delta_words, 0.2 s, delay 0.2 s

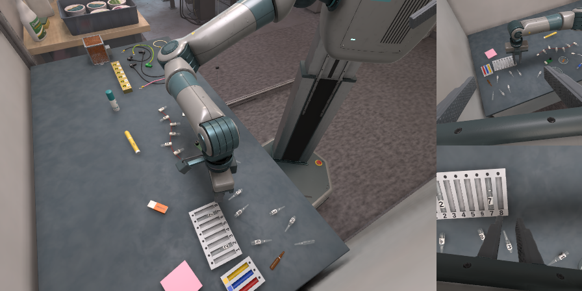R 9 599 295, 0 100 0, -23 0 97, 25. L 368 154 342, -74 64 -19, -26 -1 97, 128. Camera 652, 1 78 62, 100 -2 0

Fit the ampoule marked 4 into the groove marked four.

R right 22 up 4 away 94 cw 21 L right 0 tipaway 0
